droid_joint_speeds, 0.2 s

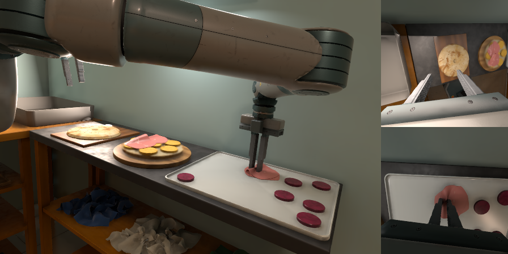R joints 81 65 -91 85 -93 80 -139, 604 -526 20, 0 0 -100, -34 -94 0, 15. L joints 105 44 -99 76 -65 88 20, 684 292 225, -6 -26 -96, -21 -94 27, 80. Torso joints 658. Base. Camera -198 -564 307, 92 32 -22, 34 -94 8

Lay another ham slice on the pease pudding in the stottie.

[0.00, 0.01, 0.00, 0.01, 0.00, 0.00, 0.01, 0.89, 0.00, 0.00, 0.00, 0.00, 0.00, 0.00, 0.00, 0.37, 0.000, 0.000, 0.000, 0.00]
